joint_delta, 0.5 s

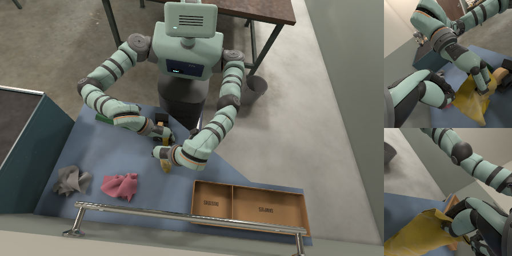R joints 95 50 -45 91 131 -85 -10, 563 -25 223, 13 16 -98, -7 99 15, 0, tips 13 36 102, 18 47 105, 4 48 104. L joints 115 22 -43 32 142 -119 -4, 626 -23 257, -18 0 -98, -3 100 1, 0, tips 14 -37 102, 17 -44 103, 3 -46 104. Torso joints 119. Base. Camera 810 31 875, -44 5 -90, -11 99 11

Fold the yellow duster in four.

R485458482497444534500500t501505498i500496499m500499499 L425559506622490523513500t501496499i501502500m500500500 B500500500
